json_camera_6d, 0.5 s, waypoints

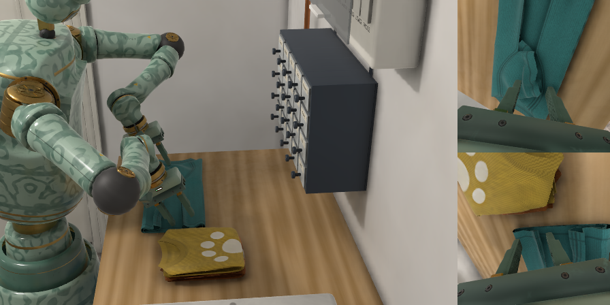R -121 161 1534, 46 78 43, -88 44 16, 45. L -203 34 1761, 41 80 44, -91 40 14, 45. Base. Camera 1631, -1 -89 -46
{"right": {"position": [-0.121, 0.161, 1.534], "rotation": [0.066, 0.448, -0.891, -0.883, 0.442, 0.157], "gripper": 0.045}, "left": {"position": [-0.203, 0.034, 1.761], "rotation": [0.067, 0.459, -0.886, -0.908, 0.396, 0.136], "gripper": 0.045}, "base": [0.000, 0.000, 0.000]}

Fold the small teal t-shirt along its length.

{"right": {"position": [-0.117, 0.149, 1.528], "rotation": [0.271, 0.416, -0.868, -0.877, 0.478, -0.045], "gripper": 0.045}, "left": {"position": [-0.201, 0.025, 1.755], "rotation": [0.206, 0.412, -0.888, -0.901, 0.433, -0.008], "gripper": 0.045}, "base": [0.000, 0.000, 0.000]}
